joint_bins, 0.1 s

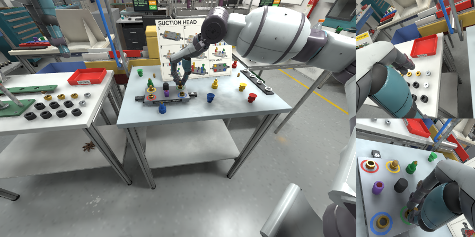R joints 120 84 -76 118 82 -62 19, 670 -408 70, 0 0 -100, 95 30 0, 2, tips 22 45 153, 34 67 155, 9 69 154. L joints 138 24 -74 99 68 -98 70, 768 -45 265, 0 0 -100, -100 0 0, 119, tips 22 14 152, 30 -130 154, 6 -130 154. Torso joints 286. Base. Camera 240 -51 377, 55 -44 -71, -62 -78 0

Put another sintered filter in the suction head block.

127 128 128 128 127 129 128 0 127 129 128 128 128 128 128 128 128 128 128 128 128 128 128 128 255 128 128 128 128 128 128 128 128 128 128 128 128 128
